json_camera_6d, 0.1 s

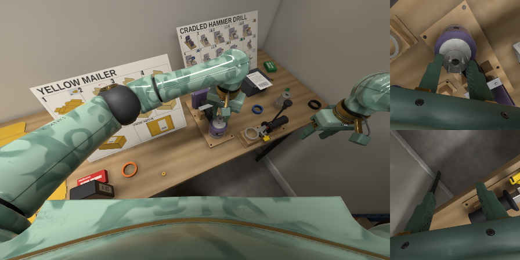R 416 20 496, -1 51 86, -100 1 -1, 61. L 97 -50 532, 0 52 86, -92 -34 21, 36. Base. Camera 555, 0 -51 -86
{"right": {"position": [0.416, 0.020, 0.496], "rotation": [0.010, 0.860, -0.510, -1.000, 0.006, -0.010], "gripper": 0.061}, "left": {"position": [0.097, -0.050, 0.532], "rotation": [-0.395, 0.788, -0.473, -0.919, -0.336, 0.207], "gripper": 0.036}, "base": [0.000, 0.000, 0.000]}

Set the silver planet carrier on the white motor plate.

{"right": {"position": [0.415, 0.020, 0.496], "rotation": [0.011, 0.860, -0.510, -1.000, 0.007, -0.010], "gripper": 0.061}, "left": {"position": [0.097, -0.047, 0.535], "rotation": [-0.387, 0.790, -0.475, -0.922, -0.329, 0.203], "gripper": 0.000}, "base": [0.000, 0.000, 0.000]}
